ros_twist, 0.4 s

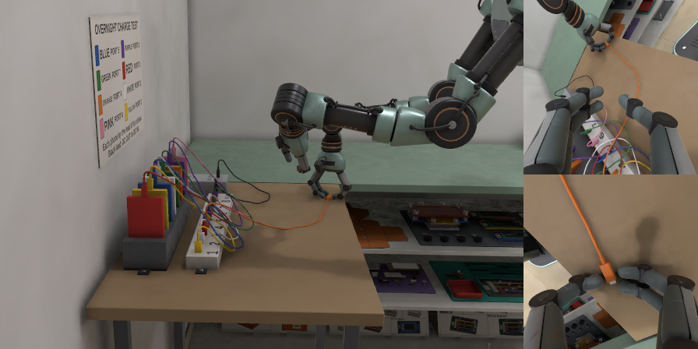R 523 -192 859, 0 0 -100, 94 -34 0, 19, tips 0 -18 129, 12 17 130, -12 17 130. L 574 113 1046, 5 -72 -69, -58 54 -61, 21, tips 0 20 146, 12 -18 147, -12 -18 147. Base. Camera 349 1459 1398, 22 -94 -27, -97 -23 1

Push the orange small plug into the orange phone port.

right_twist: {linear: {x: 0.000, y: 0.000, z: -0.002}, angular: {x: 0.00, y: 0.00, z: 0.00}}
right_gripper: {position: 0.006}
right_thumb: {thumb_x: 0.000, thumb_y: 0.011, thumb_z: 0.002}
right_index: {index_x: 0.000, index_y: -0.013, index_z: 0.002}
right_middle: {middle_x: 0.000, middle_y: -0.013, middle_z: 0.002}
left_twist: {linear: {x: 0.000, y: 0.000, z: 0.000}, angular: {x: 0.00, y: 0.00, z: 0.00}}
left_gripper: {position: 0.021}
left_thumb: {thumb_x: 0.000, thumb_y: 0.000, thumb_z: 0.000}
left_index: {index_x: 0.000, index_y: 0.000, index_z: 0.000}
left_middle: {middle_x: 0.000, middle_y: 0.000, middle_z: 0.000}
cmd_vel: {linear: {x: 0.000, y: 0.000}, angular: {z: 0.000}}
